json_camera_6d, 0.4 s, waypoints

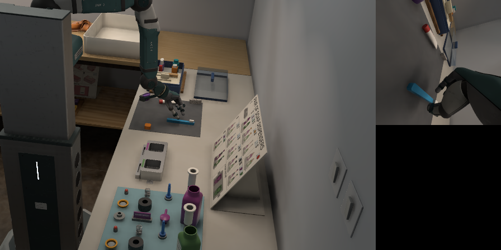R -35 -48 2002, 43 88 20, 48 -41 78, 18, tips 15 24 124, 16 69 126, 6 44 74. Base. Camera 1026, 10 -86 -51
{"arm": {"position": [-0.035, -0.048, 2.002], "rotation": [-0.767, 0.242, 0.594, 0.475, -0.408, 0.780], "gripper": 0.018, "thumb": [0.015, 0.024, 0.124], "index": [0.016, 0.069, 0.126], "middle": [0.006, 0.044, 0.074]}, "base": [0.000, 0.000, 0.000]}

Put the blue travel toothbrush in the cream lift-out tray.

{"arm": {"position": [-0.038, -0.026, 2.015], "rotation": [-0.767, 0.242, 0.594, 0.474, -0.409, 0.780], "gripper": 0.010, "thumb": [0.015, 0.029, 0.124], "index": [0.015, 0.063, 0.126], "middle": [0.006, 0.044, 0.074]}, "base": [0.001, 0.000, -0.001]}
